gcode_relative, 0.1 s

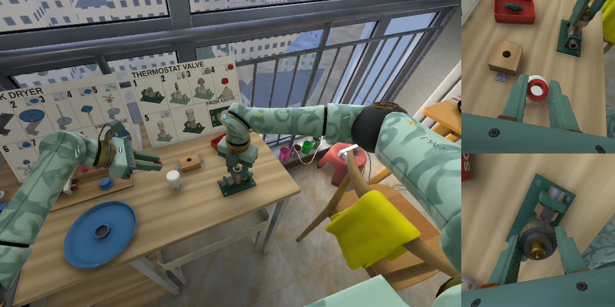R 520 -160 76, 0 -1 -100, -70 -71 1, 41. L 574 78 141, 11 -76 -64, -99 -15 0, 25. Camera 149 -23 595, 64 -20 -74, -29 -96 0

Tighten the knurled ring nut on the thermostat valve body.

T1 G91 G1 X0.0 Y-0.1 Z0.0 A0.1 B0.0 C-12.0 S31.3
T2 G91 G1 X0.0 Y-0.1 Z0.0 A0.0 B0.0 C0.0 S0.0
